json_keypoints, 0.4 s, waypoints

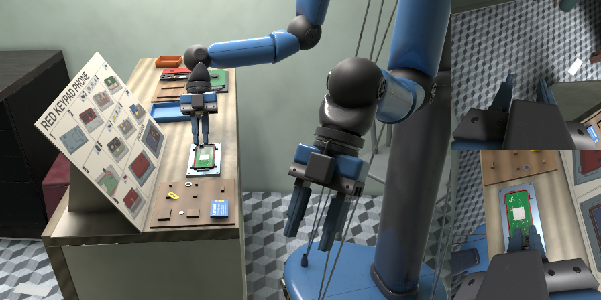R 504 -39 40, 12 59 -80, 98 -22 -1, 14. L 424 525 171, 43 38 -82, 67 -75 0, 43. Base. Camera 608 967 592, -14 -85 -50, -98 20 -6
{"right": {"points": [489.4, -109.3, 136.4, 487.6, -35.2, 40.5, 521.1, -42.6, 40.2]}, "left": {"points": [372.8, 479.7, 269.6, 445.2, 501.9, 171.3, 403.2, 549.0, 171.2]}, "base": [0.0, 0.0, 0.000]}

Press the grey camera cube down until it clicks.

{"right": {"points": [489.2, -109.3, 144.0, 487.3, -35.2, 48.1, 520.8, -42.6, 47.9]}, "left": {"points": [373.5, 479.7, 269.7, 445.8, 501.6, 171.3, 403.9, 548.8, 171.2]}, "base": [0.1, 0.3, 0.000]}
